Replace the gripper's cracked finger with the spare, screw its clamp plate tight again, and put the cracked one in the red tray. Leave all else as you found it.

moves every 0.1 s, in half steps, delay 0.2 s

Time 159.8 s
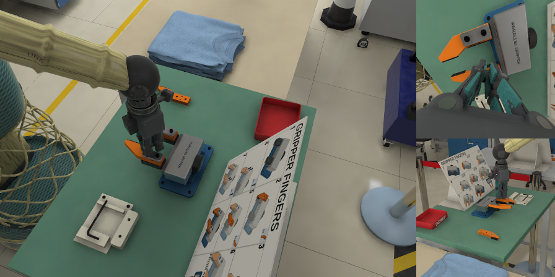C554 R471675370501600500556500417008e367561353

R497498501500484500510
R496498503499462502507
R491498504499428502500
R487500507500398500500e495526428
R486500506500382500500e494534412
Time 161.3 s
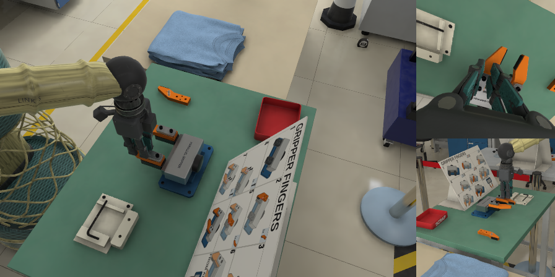C554 R464674367500600500509500600016e364586310

R504500488500394500500e507546468
R507500490500396500500e509544473
R509502491500396500500e512542477
R511500492499396502500e512540479
R512500495499396502500e514540485
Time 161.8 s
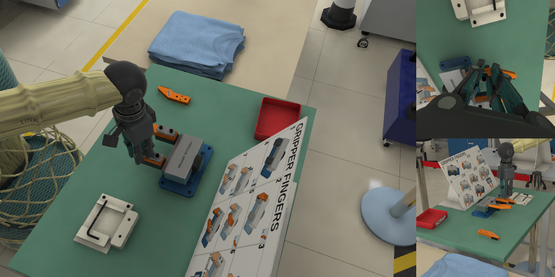C554 R466674364500600500422500562016e366598301

R513500500502396501500e515538487
R512500499502412501500e512530490
R506500501500438500484e507518495
R504500502500476500500
R499500502500512500500
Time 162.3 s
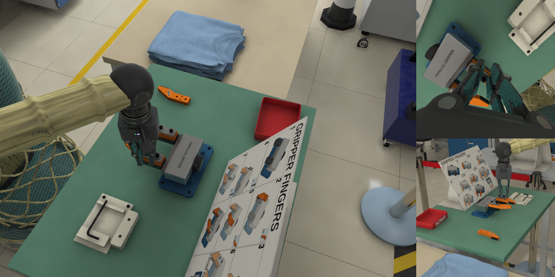C554 R468674363500600500401500484012e369607298

R495498502498550499500e492484503
R490500502498584499500
R489500504500600500500e486464511
R487500507500606500500e486462515
R491500509498606499500e488460521
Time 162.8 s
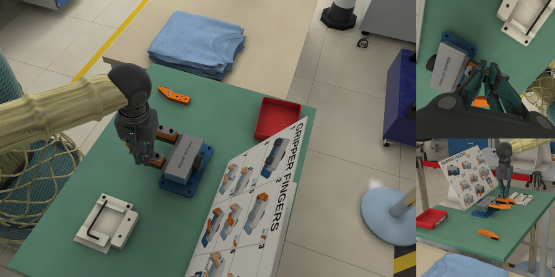C554 R466674363500600500406500534008e367601300

R492500512498606499500e490458524
R496500513500606500500e493456528
R497500514500608500500e495456533
R502500514500608500500e495454538
R504500515498610499500e496454543
